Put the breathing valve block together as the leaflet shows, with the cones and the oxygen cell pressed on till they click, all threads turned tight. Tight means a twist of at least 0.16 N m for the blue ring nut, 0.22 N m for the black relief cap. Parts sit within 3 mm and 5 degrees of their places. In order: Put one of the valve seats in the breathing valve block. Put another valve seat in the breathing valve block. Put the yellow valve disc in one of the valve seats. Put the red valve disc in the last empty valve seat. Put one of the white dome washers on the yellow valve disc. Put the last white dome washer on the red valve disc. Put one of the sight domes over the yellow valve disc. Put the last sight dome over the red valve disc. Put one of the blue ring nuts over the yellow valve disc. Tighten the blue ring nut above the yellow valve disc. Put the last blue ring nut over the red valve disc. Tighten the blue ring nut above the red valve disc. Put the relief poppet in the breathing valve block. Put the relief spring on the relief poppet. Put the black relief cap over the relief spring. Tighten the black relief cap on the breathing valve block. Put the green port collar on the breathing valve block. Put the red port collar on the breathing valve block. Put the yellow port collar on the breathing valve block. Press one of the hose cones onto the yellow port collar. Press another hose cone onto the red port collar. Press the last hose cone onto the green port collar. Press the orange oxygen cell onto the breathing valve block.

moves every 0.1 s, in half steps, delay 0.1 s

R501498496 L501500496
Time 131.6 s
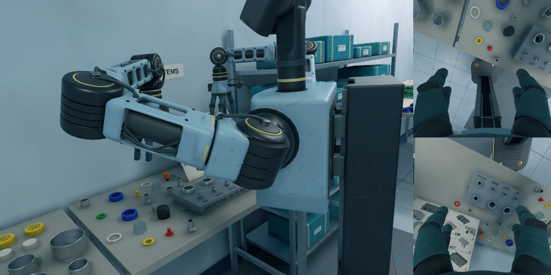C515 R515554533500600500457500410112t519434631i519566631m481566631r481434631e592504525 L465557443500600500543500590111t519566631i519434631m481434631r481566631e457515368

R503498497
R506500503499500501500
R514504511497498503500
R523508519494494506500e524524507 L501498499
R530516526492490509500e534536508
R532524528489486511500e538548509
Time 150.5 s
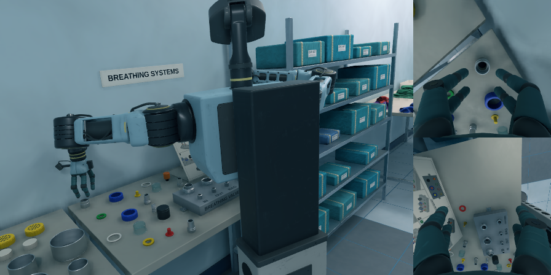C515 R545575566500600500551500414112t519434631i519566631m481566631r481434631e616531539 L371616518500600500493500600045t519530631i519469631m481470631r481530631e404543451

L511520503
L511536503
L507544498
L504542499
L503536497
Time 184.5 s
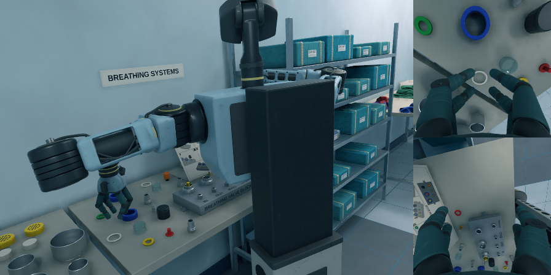C515 R560575561500600500551500414112t519434631i519566631m481566631r481434631e635532533 L427614462500600500598500482023t518520631i519480631m481479631r481520631e437545385

B458453497
B461456497
B466461498
B473469498
B482479499
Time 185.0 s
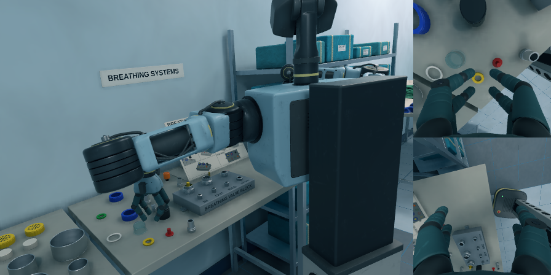C515 R590575551500600500550500413112t519434631i519566631m481566631r481434631e662532524 L456613453500600500598500481023t518520631i519480631m481479631r481520631e463545378

B491491499
hold
hold
hold
hold
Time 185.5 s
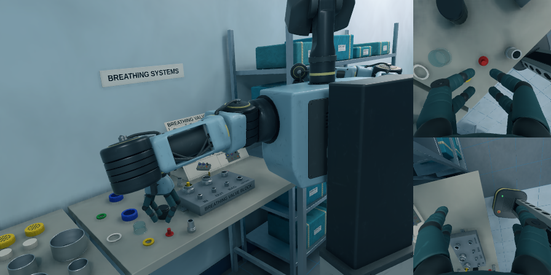C515 R594575549500600500550500413112t519434631i519566631m481566631r481434631e665532522 L460614452500600500598500481023t518520631i519480631m481479631r481520631e466545376

hold
hold
hold
hold
L499500499
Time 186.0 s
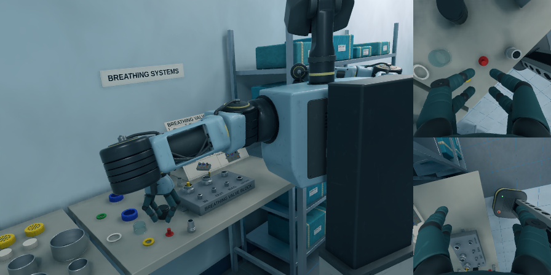C515 R595575549500600500550500413112t519434631i519566631m481566631r481434631e665532522 L461614452500600500598500480023t518520631i519480631m481479631r481520631e466545376

hold
hold
hold
L506508497
L508518497
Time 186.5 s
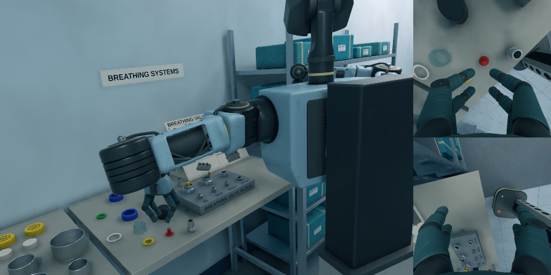C515 R595575549500600500550500413112t519434631i519566631m481566631r481434631e665532522 L461614452500600500598500480023t518520631i519480631m481479631r481520631e466545376

L510534498
L507544498
L504550499
L501552499
L503544497
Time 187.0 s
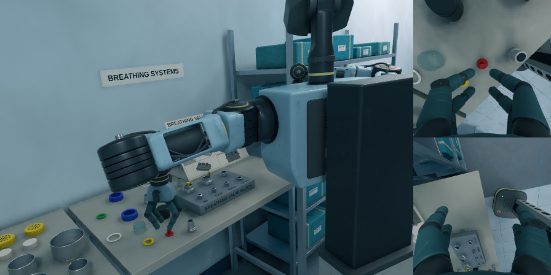C515 R595575549500600500550500413112t519434631i519566631m481566631r481434631e665532522 L462622452500600500598500481023t518520631i519480631m481479631r481520631e464544379

L501534499
L503520497
L501508499
hold
Lt500495500i500505500m500504500r500496500
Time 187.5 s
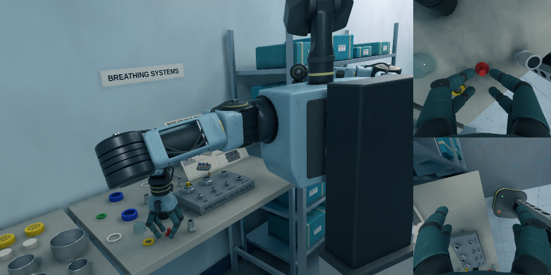C515 R595575549500600500550500413112t519434631i519566631m481566631r481434631e665532522 L462628451500600500598500480023t518520631i519480631m481479631r481520631e463544380

hold
Lt500495500i500505500r500496500
Lt500495500i500505500m500504500r500496500
Lt500495500i500505500m500504500r500496500
Lt500495500i500505500r500496500
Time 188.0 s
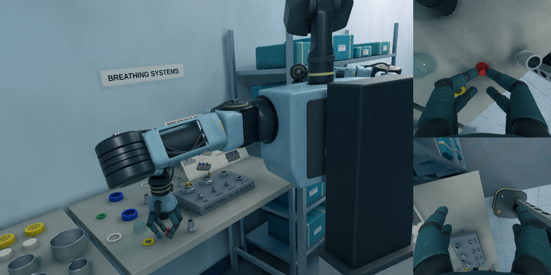C515 R595575549500600500550500413112t519434631i519566631m481566631r481434631e665532522 L462628451500600500598500480010t518513631i519486631m481485631r481515631e463544380

Lt500499500i500501500m500504501r500496501
Lm500504501r500496501
Lt500500499i500500499m500504500r500495500
Lm500505500r500494500
Lm500506500r500494500
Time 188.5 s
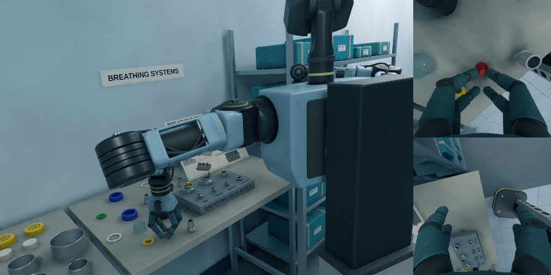C515 R595575549500600500550500413112t519434631i519566631m481566631r481434631e665532522 L462628451500600500598500480010t518513631i519486631m481490631r481509631e463544380

hold
L501500499t500499500i500502499m500502499r500498499
Lt500496498i500508497m500506496r500494496
hold
Lt500495498i500507498m500506497r500493497
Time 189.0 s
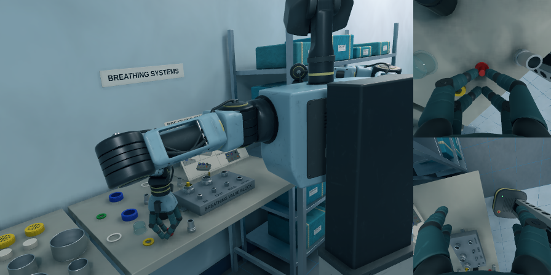C515 R595575549500600500550500413112t519434631i519566631m481566631r481434631e665532522 L462628451500600500598500480008t518512630i519487631m481493630r481506631e463544380

Lt500496499
hold
hold
hold
L501482501
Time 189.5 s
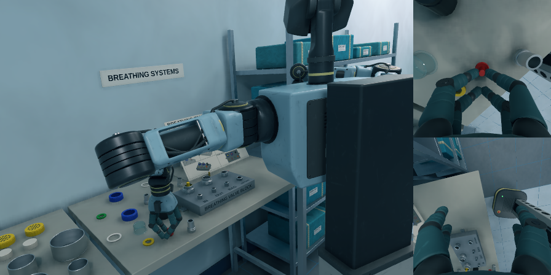C515 R595575549500600500550500413112t519434631i519566631m481566631r481434631e665532522 L462628451500600500598500480008t518512631i519487631m481493630r481505631e463544380

L506468511500502500500
L519454541500506500500
L531452574499510501500
L540454600499512501500
L546458611500516500500
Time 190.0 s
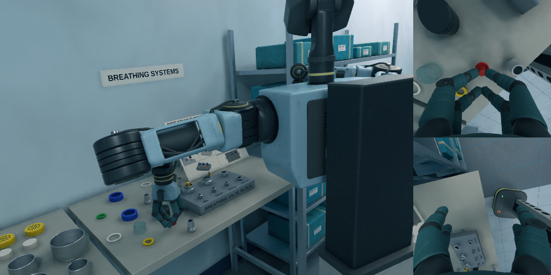C515 R595575549500600500550500413112t519434631i519566631m481566631r481434631e665532522 L466620461500600500597500476008t518512631i519487631m481493630r481505631e458543389

L547462615500518500500
L548462614501520499500
Re500502500 L548464614501520499500e474476633
L548464614503522500500e487474635
L547466615501522501500e496472633
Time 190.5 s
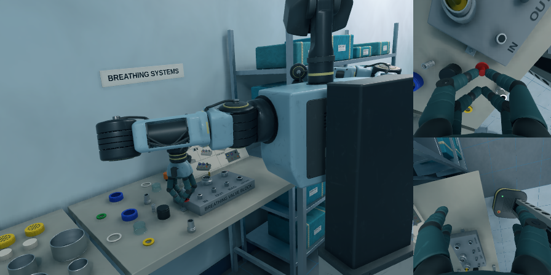C515 R595575549500600500550500413112t519434631i519566631m481566631r481434631e665532522 L475612486500600500593500463008t518512631i519487631m481493630r481505631e451539416

L547468615501522501500e508476630
L547470615501520499500e518478626
L548470614501520499500
L548474614501518499500
L547480612503516500500
